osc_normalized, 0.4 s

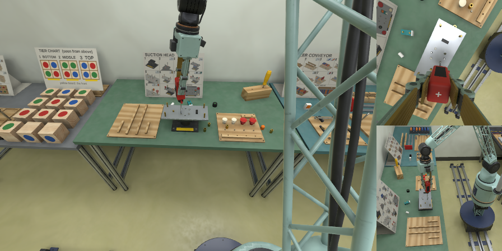R 711 285 261, -4 14 -99, -95 -32 0, 41. Camera 60 214 674, 69 3 -72, 5 -100 0

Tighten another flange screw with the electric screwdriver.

[0.003, 0.000, 0.000, 0.000, 0.000, 0.000, 0.66]
